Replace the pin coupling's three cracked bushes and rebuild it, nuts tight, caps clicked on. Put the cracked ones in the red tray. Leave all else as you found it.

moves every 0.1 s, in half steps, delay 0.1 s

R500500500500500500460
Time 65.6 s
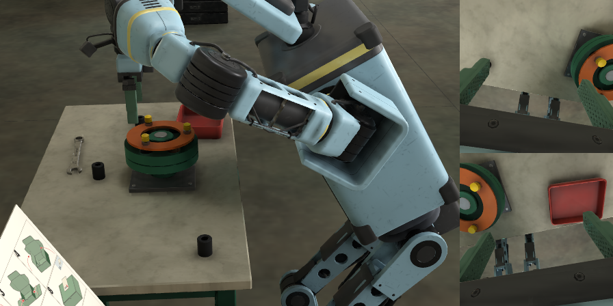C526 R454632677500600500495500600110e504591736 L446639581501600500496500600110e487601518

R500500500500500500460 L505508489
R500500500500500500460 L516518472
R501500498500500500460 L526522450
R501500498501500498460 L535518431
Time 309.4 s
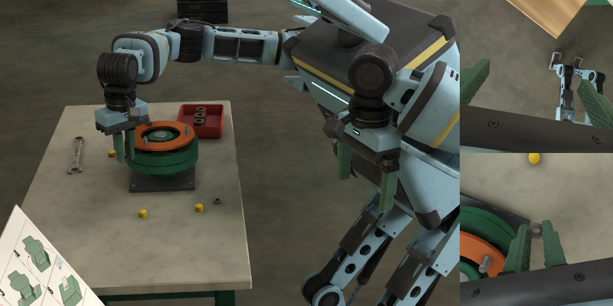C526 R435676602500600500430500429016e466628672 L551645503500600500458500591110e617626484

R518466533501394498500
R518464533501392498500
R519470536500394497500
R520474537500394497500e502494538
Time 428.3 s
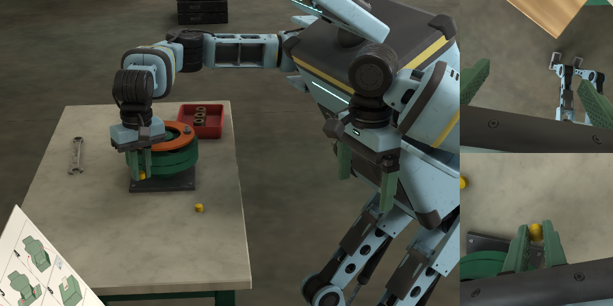C526 R444681593500600499414500450017e466632667 L551645503500600500458500591110e617626484

R501438577
R501446577
R500464572
R500484562
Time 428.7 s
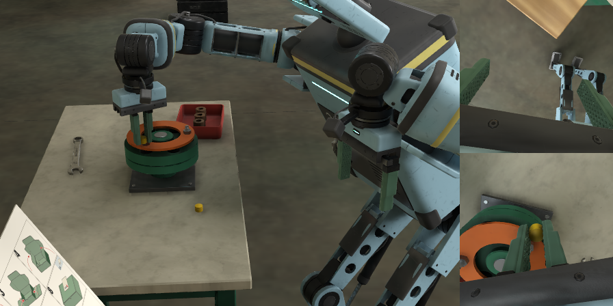C526 R444668609500600499414500450017e466626682 L551645503500600500458500591110e617626484

R499508539
R500522517e502504518
R500520503
R500506500
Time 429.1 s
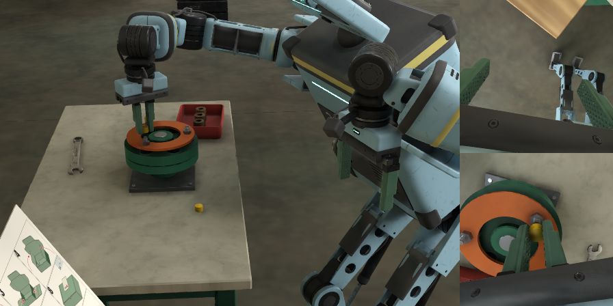C526 R444668618500600500414500450017e467627690 L551645503500600500458500591110e617626484

hold
hold
R500504500
R498508499
R500514500
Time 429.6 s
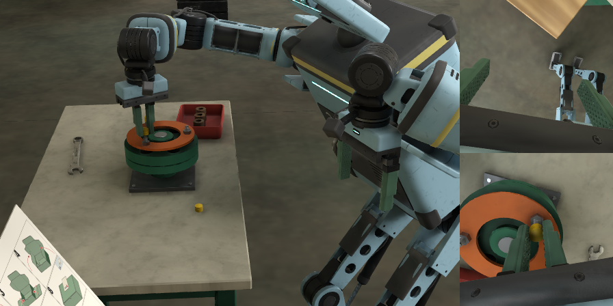C526 R444669618500600500414500450017e467627691 L551645503500600500458500591110e617626484

R500516500
R500512500
hold
hold
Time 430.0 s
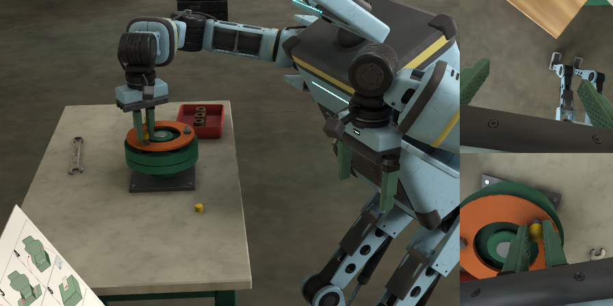C526 R444671618500600499414500450017e467628691 L551645502500600500458500591110e617626484

hold
R499506502
R499512502
R499512502
R499514502
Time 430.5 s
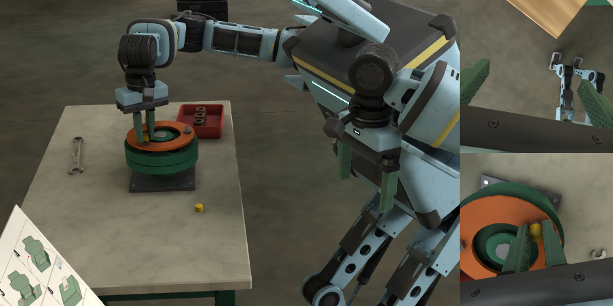C526 R444672618500600499414500450017e467628691 L551645503500600500458500591110e617626484

R499516502
hold
hold
R500506503
R500498503
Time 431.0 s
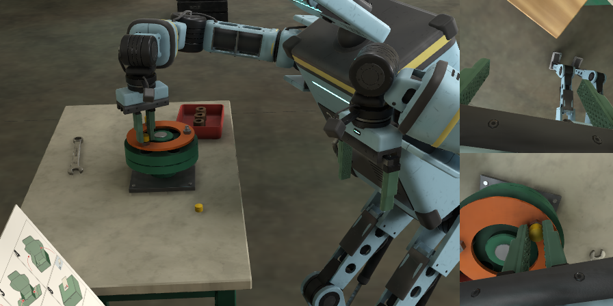C526 R444672618500600499414499450017e467629691 L551645503500600500458500591110e617626484

R500496503
hold
hold
R500496503503500500513
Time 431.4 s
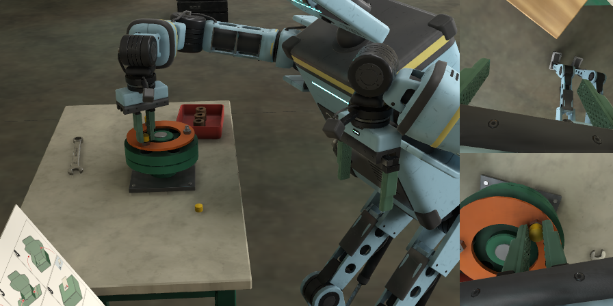C526 R444672618500600499414500450017e467629691 L551645502500600500458500591110e617626484

hold
hold
R500498500500500500500
hold
hold
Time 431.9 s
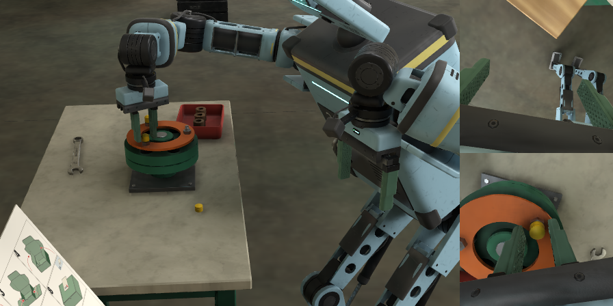C526 R444672618500600500413500450030e467628691 L551645503500600500458500591110e617626484

hold
R500476500
R504458498500500500506
R521464481500504500500
R543490462500510500500e500484473
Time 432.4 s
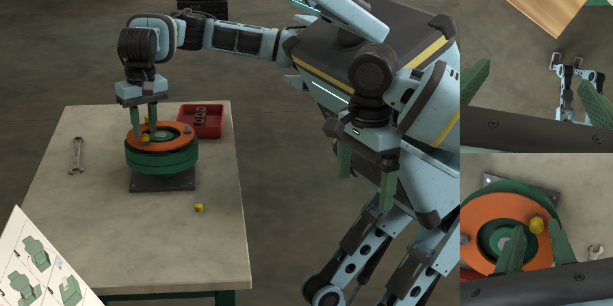C526 R444667618500600500413500450034e467626690 L551645503500600500458500591110e617626484

R556518449500514500500
R562538446500514500500
R562552446500514500500
R560554447500514500500
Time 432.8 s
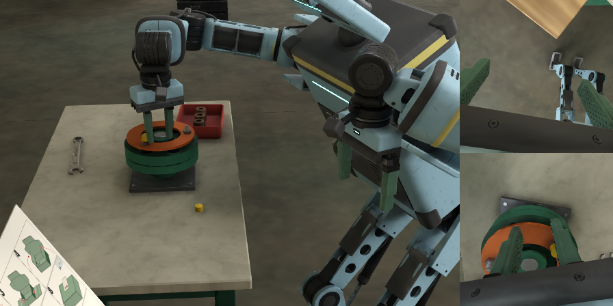C526 R455670608500600500409500458036e466626683 L551645503500600500458500591110e617626484

R560556447500514500500
R556556449500512500500e500518456
R549552456498512499500e502514457
R541548463498510499500
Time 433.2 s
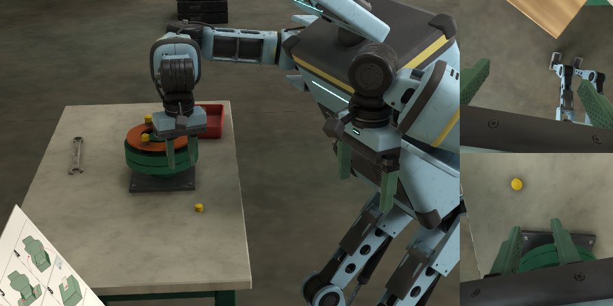C526 R468681597500600501406500467036e466630673 L551645503500600500458500591110e617626484

R533542472500508500500
R522532479500506500500
R511518491
R504506498
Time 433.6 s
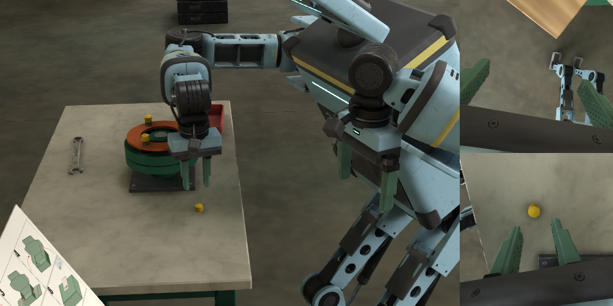C526 R475690590500600500404500473036e466634666 L551645503500600500458500591110e617626484

hold
hold
R498522499
R500544497
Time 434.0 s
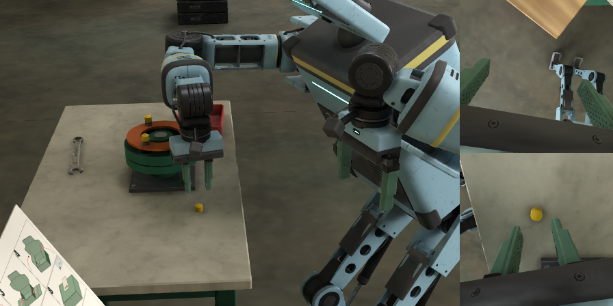C526 R476691590500600500404500474036e466635666 L551645503500600500458500591110e617626484

R501552498
R500546500499502502500
R500536500
R500526500
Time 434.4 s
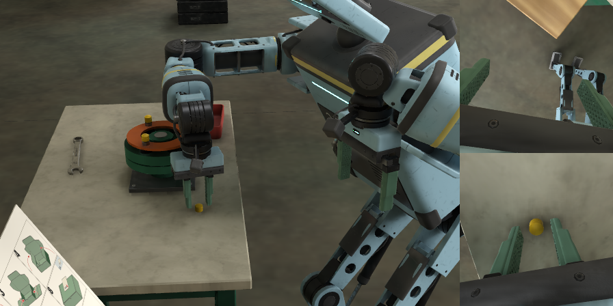C526 R476702590500600500403500474036e466640665 L551645503500600500458500591110e617626484

R500514500
hold
hold
R500500500500498500464
hold
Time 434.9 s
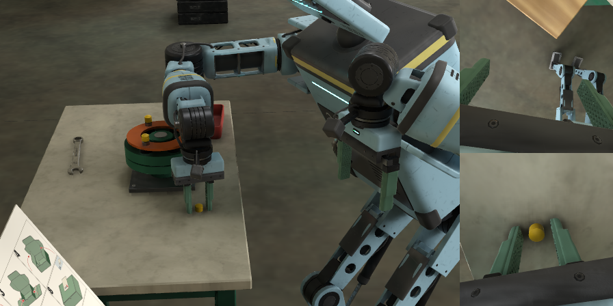C526 R476704590500600500403500474036e466642665 L551645503500600500458500591110e617626484

hold
hold
hold
hold
R500474500
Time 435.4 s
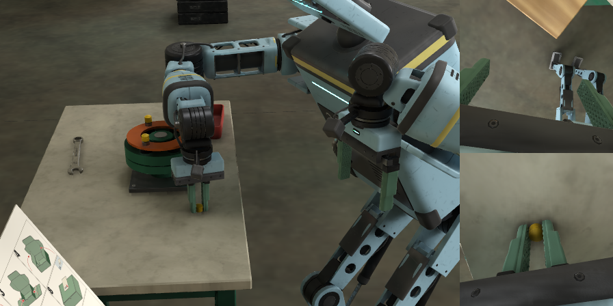C526 R476704590500600500404500474017e466642665 L551645503500600500458500591110e617626484

R499448502e499468504
R496426512e498458516
R497418525e498456526
R493416540e499454539
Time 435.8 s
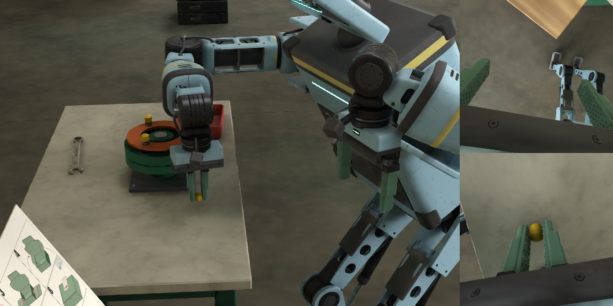C526 R475695590499600500404499474017e466637667 L551645502500600500458500591110e617626484

R490420552
R487426565
R488434575
R486442581
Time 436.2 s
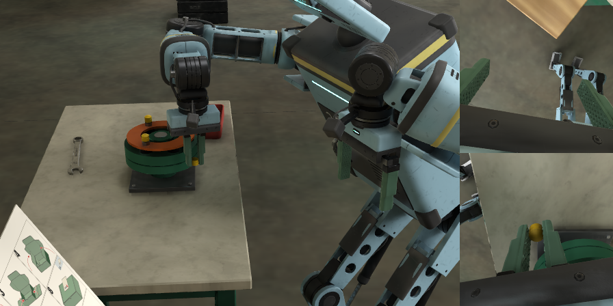C526 R474678601500600499404499474017e466628678 L551645503500600500458500591110e617626484

R483450584
R484460587e515486582
R485470585501502498500e519488580
R486486577
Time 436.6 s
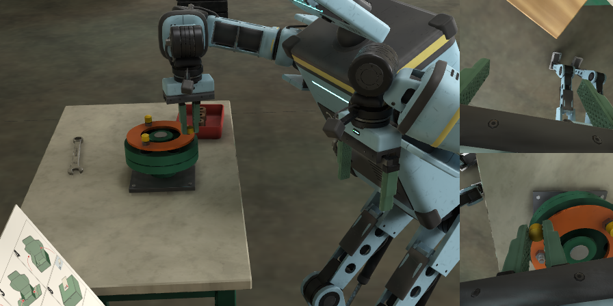C526 R470666619499600499404499473017e468624695 L551645503500600500458500591110e617626484

R487500562
R492518539
R495526516
R499520504
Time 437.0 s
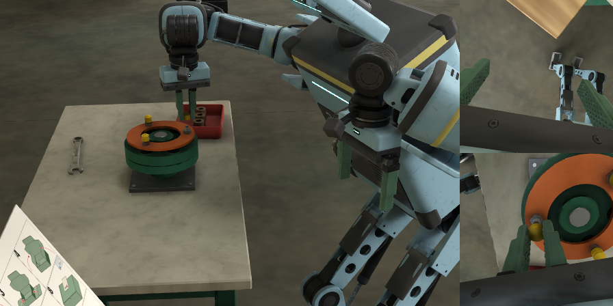C526 R468666633500600499403500474017e471626708 L551645503500600500458500591110e617626484

hold
hold
hold
R500504497
R500508497
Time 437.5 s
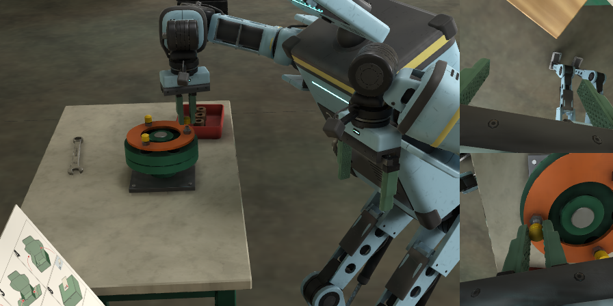C526 R468669633500600500403500474017e471627709 L551645503500600500458500591110e617626484

R500512500
R502514501
R500510500
hold
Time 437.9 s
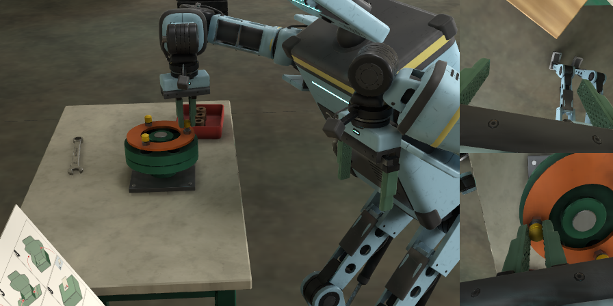C526 R468671633500600500403500474017e471628709 L551645503500600500458500591110e617626484

hold
hold
R500506500
R500512500
R500514500
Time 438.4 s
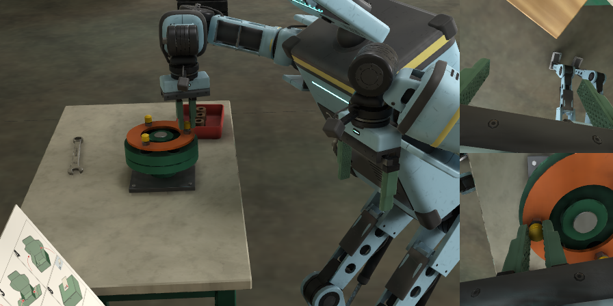C526 R468672633500600500403500474017e471629709 L551645503500600500458500591110e617626484

R500516500
hold
hold
R500506503
R500498503
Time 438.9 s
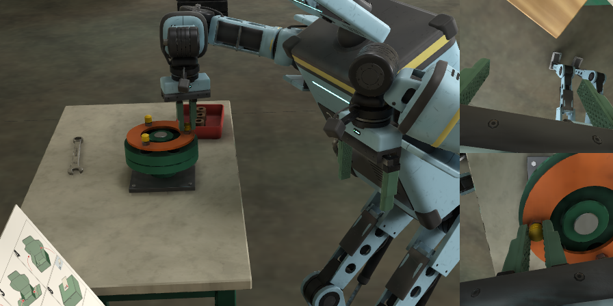C526 R468672633500600500403499474017e471629709 L551645503500600500458500591110e617626484

R500496503
hold
hold
hold
R500496503500500500513
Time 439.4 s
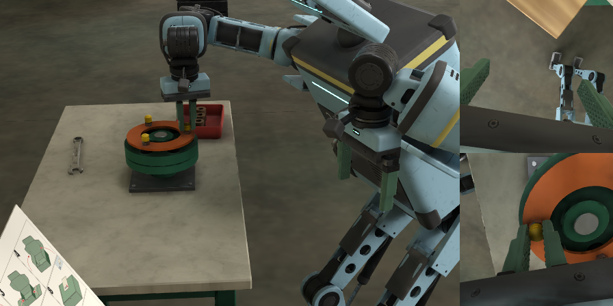C526 R468672633500600500403500474017e471629709 L551645502500600500458500591110e617626484

hold
hold
hold
R498500499
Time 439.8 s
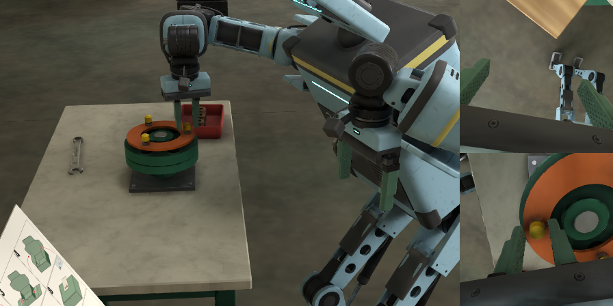C526 R468672633500600499403500474030e471629709 L551645503500600500458500591110e617626484

hold
hold
hold
R500474500
R502448504500504500530e504474498
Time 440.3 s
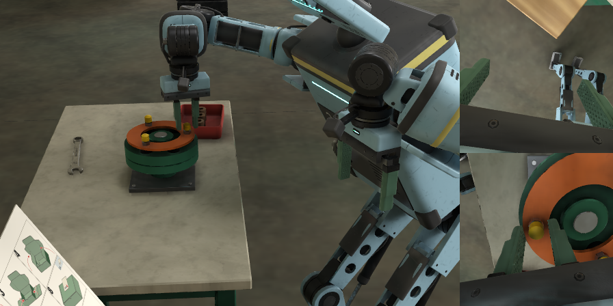C526 R468672633500600500403500474030e471629709 L551645503500600500458500591110e617626484

R507434525500526500500e513468519
R511434553500552500500e523470539
R516444576500566500500e535480565
R519454590500570500500e542492578
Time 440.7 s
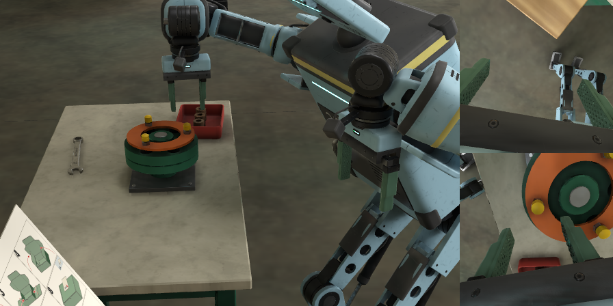C526 R469659638500600500400500493060e474623713 L551645502500600500458500591110e617626484

R520464591500568500500e546498576
R519470586501562498500
R516480571501552498500
R512486555501540498500
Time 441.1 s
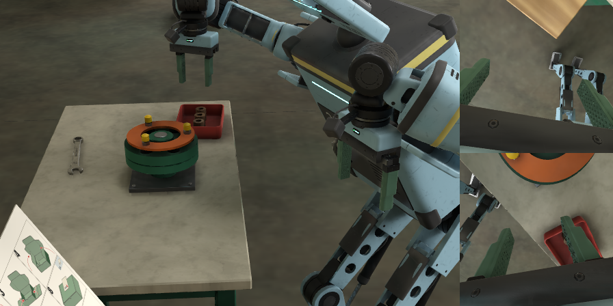C526 R474651657500600499409500542060e484622729 L551645503500600500458500591110e617626484

R507492532501522498500
R502498511500508500500
hold
hold
